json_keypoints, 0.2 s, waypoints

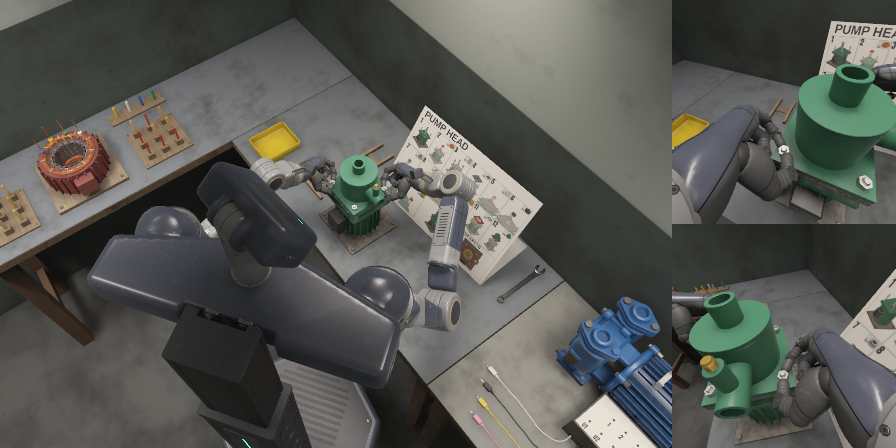R 536 -99 173, -33 61 -72, 88 48 0, 3, tips 16 34 106, 19 59 109, 7 45 63, -11 43 56, -22 42 51. L 515 35 170, 5 -57 -82, -100 -8 -1, 1, tips 20 -35 107, 18 -60 107, 7 -44 63, -10 -41 57, -21 -41 52. Base. Camera -329 -306 1466, 48 19 -86, 33 -94 -3
{"right": {"points": [576.0, -171.9, 258.7, 526.4, -103.9, 172.5, 546.2, -93.1, 172.5], "thumb": [16.5, 34.2, 106.3], "index": [18.7, 59.0, 109.4], "middle": [6.7, 44.7, 63.3], "ring": [-10.5, 42.7, 55.7], "little": [-22.2, 42.0, 51.0]}, "left": {"points": [508.0, 104.2, 268.0, 503.9, 34.5, 169.9, 525.2, 36.2, 170.1], "thumb": [20.0, -35.3, 106.8], "index": [18.4, -59.7, 107.2], "middle": [6.6, -43.8, 63.4], "ring": [-9.6, -41.1, 56.7], "little": [-21.4, -41.0, 51.7]}, "base": [0.0, 0.0, 0.000]}

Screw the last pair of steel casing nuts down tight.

{"right": {"points": [576.2, -171.3, 256.2, 525.5, -103.8, 169.9, 547.5, -91.9, 169.9], "thumb": [16.5, 32.2, 106.3], "index": [18.7, 61.0, 109.4], "middle": [6.7, 44.7, 63.2], "ring": [-10.7, 42.8, 55.3], "little": [-21.7, 42.1, 51.1]}, "left": {"points": [510.2, 103.0, 267.4, 505.2, 33.0, 169.5, 525.2, 34.4, 169.6], "thumb": [21.0, -60.3, 87.8], "index": [23.4, -36.7, 91.2], "middle": [6.6, -44.4, 63.1], "ring": [-10.4, -41.5, 56.1], "little": [-21.4, -42.0, 50.7]}, "base": [-0.1, 0.0, 0.000]}
